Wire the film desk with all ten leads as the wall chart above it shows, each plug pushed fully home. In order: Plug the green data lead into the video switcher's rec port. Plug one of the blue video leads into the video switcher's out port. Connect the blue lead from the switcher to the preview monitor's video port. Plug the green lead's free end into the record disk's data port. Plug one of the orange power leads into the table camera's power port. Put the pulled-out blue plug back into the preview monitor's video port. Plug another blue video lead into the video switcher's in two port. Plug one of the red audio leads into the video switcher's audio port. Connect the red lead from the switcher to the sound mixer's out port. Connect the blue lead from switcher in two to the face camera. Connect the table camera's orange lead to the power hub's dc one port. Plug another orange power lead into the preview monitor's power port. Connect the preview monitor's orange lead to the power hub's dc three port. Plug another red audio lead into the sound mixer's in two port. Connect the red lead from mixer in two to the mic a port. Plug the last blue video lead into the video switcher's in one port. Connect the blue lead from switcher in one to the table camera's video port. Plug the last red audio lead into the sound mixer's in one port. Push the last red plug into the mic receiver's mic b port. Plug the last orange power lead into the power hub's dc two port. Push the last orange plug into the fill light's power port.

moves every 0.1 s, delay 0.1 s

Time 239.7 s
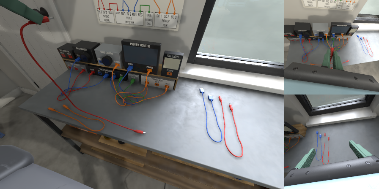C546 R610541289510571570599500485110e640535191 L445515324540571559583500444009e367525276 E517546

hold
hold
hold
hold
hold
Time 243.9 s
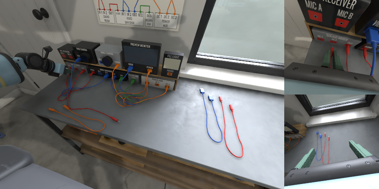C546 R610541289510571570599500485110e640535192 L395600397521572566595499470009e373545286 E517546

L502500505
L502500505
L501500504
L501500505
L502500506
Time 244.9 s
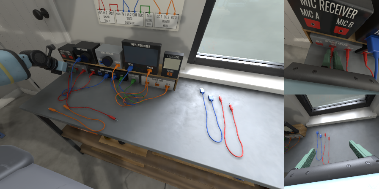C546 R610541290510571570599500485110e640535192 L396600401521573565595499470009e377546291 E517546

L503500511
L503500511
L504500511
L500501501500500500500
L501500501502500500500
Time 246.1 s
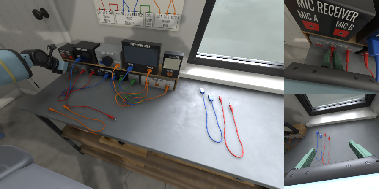C546 R610541289510571570599500485110e640535192 L396600402520573565595500470009e377546291 E517546

hold
hold
L500500500500500500517
hold
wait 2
L499494495501500500500
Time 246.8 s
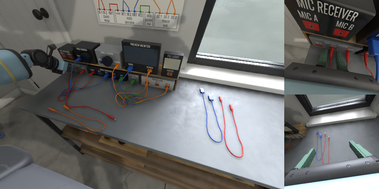C546 R610541289510571570599500485110e640535192 L396600402520573565595500470026e377546291 E517546

L497483486502500499500
L496473475501503499500
L499467464500507500500
L507465457500512500500
L516467452500518500500
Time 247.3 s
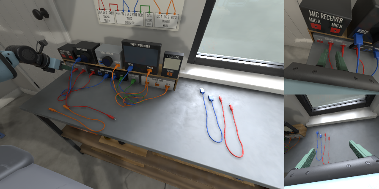C546 R610541289510571570599500485110e640535192 L395588389525572565593500464026e366542277 E517546

L524473451500523500500
L530481453500527500500
L534490458501529500500
L537499463501529500500
L538504467500529500500
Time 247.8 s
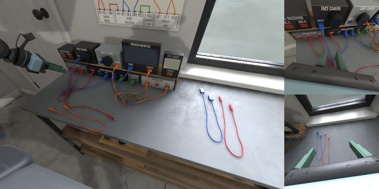C546 R610541289510571570599500485110e640535192 L412577363553572546564501423026e360539265 E517546

L538507470500529500500
L538509470500529499500
L537509470500529499500
L536508470500529500500
L536508470500528500500e508502518
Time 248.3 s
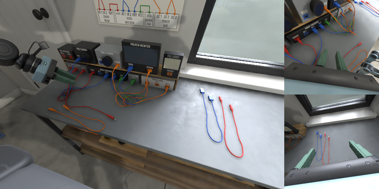C546 R610541289510571570599500485110e640535192 L432582347569571513516502401026e362541270 E517546

L536508470500528500500e511502520
L534508470500528500500e512502521
L535511469499528500500e515503524
L537513469499527499500
L537519470500523500500
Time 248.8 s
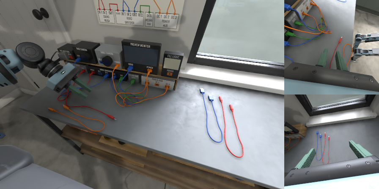C546 R610541289510571570599500485110e640535192 L451587330566571476465501406026e369542282 E517546

L534524474500516500500
L528524481500509500500
L522521486
L514515492
hold
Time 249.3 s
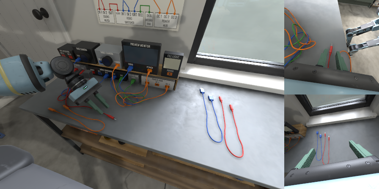C546 R610541289510571570599500485110e640535192 L465598320561571465450501414026e375547289 E517546

hold
hold
L500500500
hold
L500502499499500500500
L501504499
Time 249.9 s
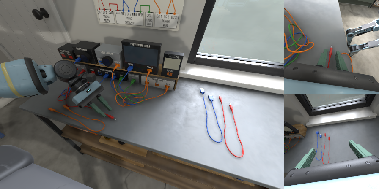C546 R610541289510571570599500485110e640535192 L466599320561571465450501413026e375547289 E517546

L501505499
L501505499499499500500
L501505499
L501505499
L501505500
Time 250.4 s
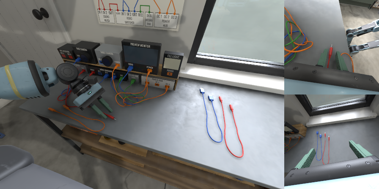C546 R610541289510571570599500485110e640535192 L466602320562570465451500413026e376548289 E517546

L501505499e502498502
L502505499
L503504499
L503504498
L503504498
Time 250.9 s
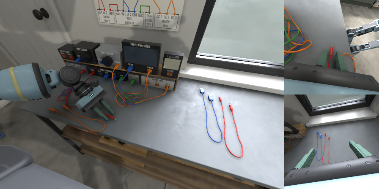C546 R610541290510571570599500485110e640535191 L467604319562570465451500413026e376548290 E517546

L504504498
L500500500
hold
hold
hold
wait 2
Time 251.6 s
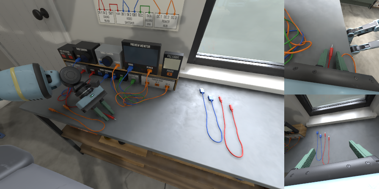C546 R610541289510571570599500485110e640535191 L467604319562570465451500413026e376548290 E517546

L500500500500500500473
hold
hold
hold
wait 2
L499493501
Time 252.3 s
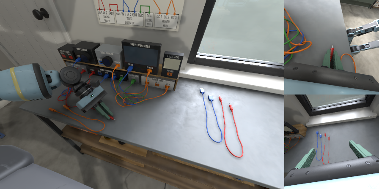C546 R610541289510571570599500485110e640535192 L467604319562570465451500413009e376548290 E517546

L497481502
L492469505500499500500
L488460508500496500500
L481460515500491500500
L472467524500485500500
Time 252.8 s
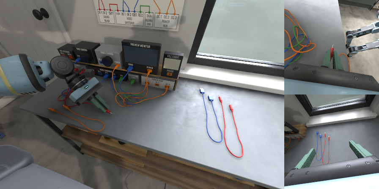C546 R610541290510571570599500485110e640535191 L463590322563571468455500411009e372544286 E517546

L465478530500480500500
L462489532500476500500
L461495533500475500500
L460497534500475500500
L460497535500475500500
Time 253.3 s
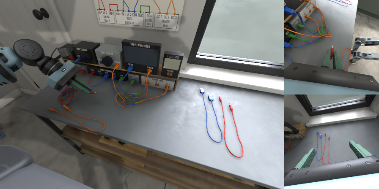C546 R610541289510571570599500485110e640535191 L444581339571571495494500400009e364541275 E517546

L460497535500474500500
L459497534500474500500
L459497534500475501500
L458496534501475501500
L458496534501474500500
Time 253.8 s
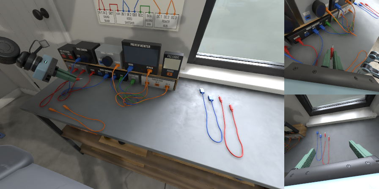C546 R610541289510571570599500485110e640535191 L421579357565571528540500408009e361540269 E517546

L458497533500474500500
L457497533500475500500
L457497533500475500500
L457497533500475501500
L458497534500475501500e505498512
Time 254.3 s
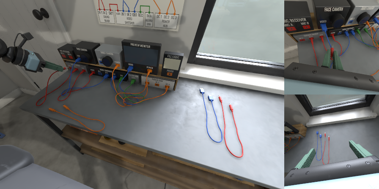C546 R610541289510571570599500485110e640535192 L398577375544571555578500437009e362541270 E517546

L461499536500476500500e508497517
L469501538500479500500e513498523
L483505536500486501500
L494506531500492501500
L501506523
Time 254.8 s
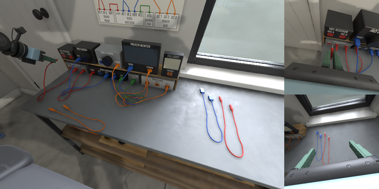C546 R610541289510571570599500485110e640535191 L382578394523571566595500468009e369540282 E517546

L504504514
L503502506
hold
hold
hold
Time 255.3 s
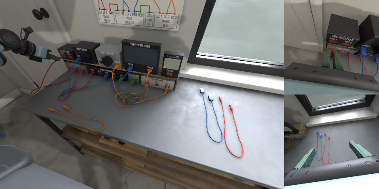C546 R610541289510571570599500485110e640535192 L383579399521571567595500470009e372540286 E517546

hold
hold
hold
hold
hold
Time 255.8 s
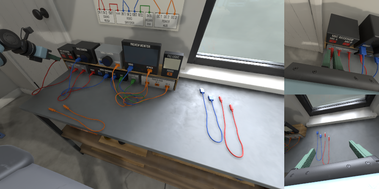C546 R610541289510571570599500485110e640535192 L383579399521571567595500470009e372540286 E517546

hold
L500500502501499500500
L500499504
L500500505500499500500
L501500506
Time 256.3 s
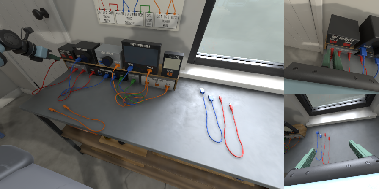C546 R610541289510571570599500485110e640535192 L383579400521571568596500471009e373541287 E517546

L502500506
L502500505
L502500505
L502500506
L502500506
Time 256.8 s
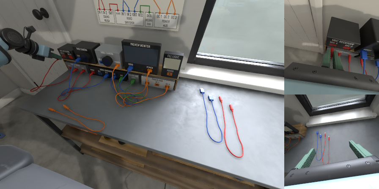C546 R610541289510571570599500485110e640535192 L383579403520571567596500471009e376541290 E517546

L502500507
L502500508
L502500508
L503500509
L503500511
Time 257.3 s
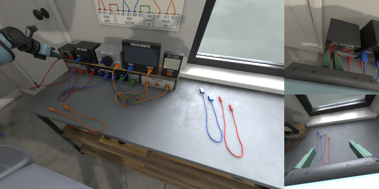C546 R610541290510571570599500485110e640535192 L384579406521572566596500471009e378541293 E517546

L503500512
L500501501500500500500
L500500501502499500500
hold
L501500502501500500500
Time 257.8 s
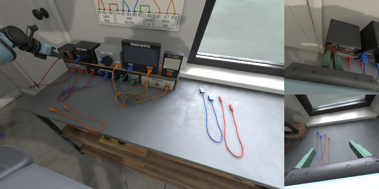C546 R610541289510571570599500485110e640535192 L384579406520572567596500471009e378541292 E517546

hold
hold
L500500500500500500500
hold
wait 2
L500500500500500500510
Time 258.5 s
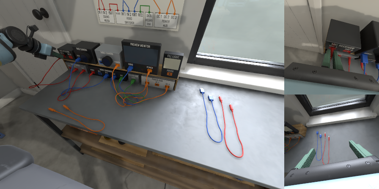C546 R610541289510571570599500485110e640535192 L384579406520572567596500471009e378541292 E517546

L500500500500500500509
hold
L498494494501500500500
L495483485
L492472475501500500500
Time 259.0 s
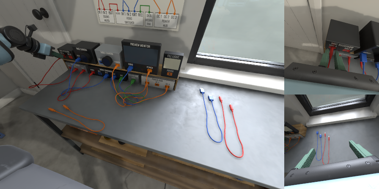C546 R610541289510571570599500485110e640535191 L383575401520571567596500471018e375540289 E517546

L490465468
L488461463
L488458460501500499500
L488460461
L489464465
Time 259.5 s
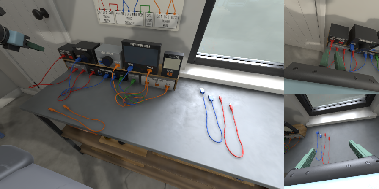C546 R610541289510571570599500485110e640535192 L377556383520570569596500472018e363537271 E517546

L491470472
L493477479
L496486487
hold
L500499499
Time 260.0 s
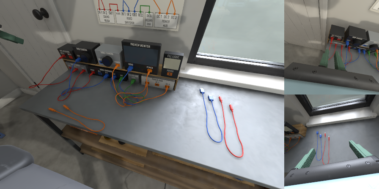C546 R610541289510571570599500485110e640535192 L374545374520570568596500471018e360536265 E517546

hold
L500500500
B500498500
B500494500
B500489500
B500483500
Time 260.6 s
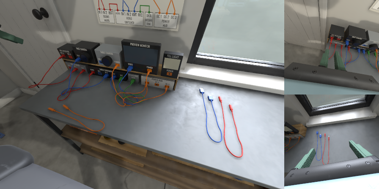C546 R610541289510571570599500485110e641535191 L374545374521570568596500471018e361536265 E517546

B499478500
B499474500
B499470500
B499467500
B499465500
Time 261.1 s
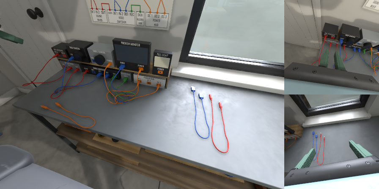C546 R610541289510571570599500485110e640535191 L374545374521570568596500471018e360536265 E517546

B499465500
B499464500
B499465500
B499467500
B499469500
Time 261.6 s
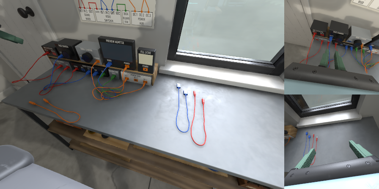C546 R610541289510571570599500485110e642535191 L374545374521570568596500471018e361536265 E517546

B500472500
B500477500
B499482500
B499486500
B500492500
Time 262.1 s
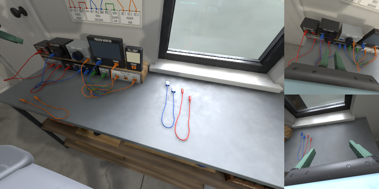C546 R610541289510571570599500485110e641535191 L374545373520570568596500471018e360536265 E517546

hold
hold
hold
hold
hold
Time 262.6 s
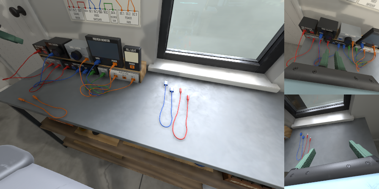C546 R610541289510571570599500485110e640535192 L374545374521570568596500471018e360536265 E517546

hold
hold
L515504499500500500518
L531508499
L545511499
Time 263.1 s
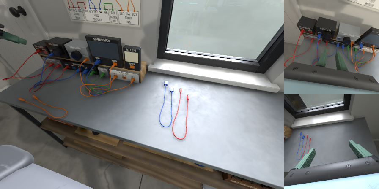C546 R610541289510571570599500485110e640535192 L383547373520570568596500471036e360537265 E517546

L552512498
L558514498
L561515498
L562516498
L561515498500499500500
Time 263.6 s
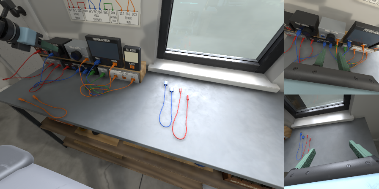C546 R610541289510571570599500485110e640535192 L415555372520570568596500472036e363537271 E517546

L561515498e515499527
L562515498e519497530
L562514498
L561515498
L561516498
